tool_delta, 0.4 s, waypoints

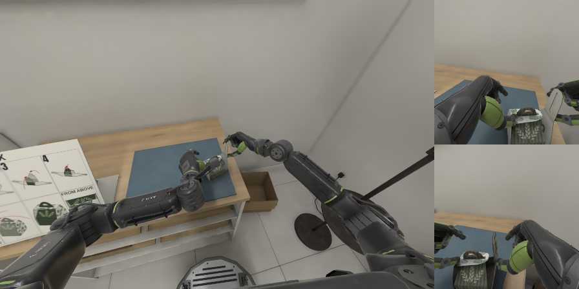R 45 479 442, -72 69 3, -23 -28 93, 29, tips 15 16 124, 15 78 126, 6 44 74, -10 41 66, -21 39 59. L -63 476 382, 35 69 63, 68 28 -68, 30, tips 16 -15 124, 15 -77 125, 6 -43 74, -10 -40 66, -22 -39 60. Base. Camera 586, 0 72 70, 100 0 0

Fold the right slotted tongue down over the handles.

R530495510500500500501t500500500i500500500m500500500r500500499l500500500 L500500501500500500499t499499501i501500500m500500500r500501499l500501499 B500500500
